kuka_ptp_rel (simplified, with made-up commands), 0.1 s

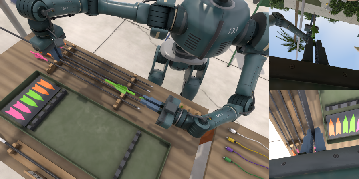R joints 122 99 -97 90 -95 115 97, 291 -606 1019, 0 1 -100, 95 -30 0, 7. L joints 54 0 -56 76 -59 52 -68, 414 -221 1023, -30 -95 0, 95 -30 0, 7. Torso joints 348. Base. Camera 664 -260 1517, -50 -1 -87, -17 98 9

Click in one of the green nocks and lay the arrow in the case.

R: GRIP(0.0)
L: PTP_REL {A1 -0.04, A2 -0.60, A3 0.35, A4 -0.92, A5 0.19, A6 0.78, A7 -1.65}
L: GRIP(0.0)
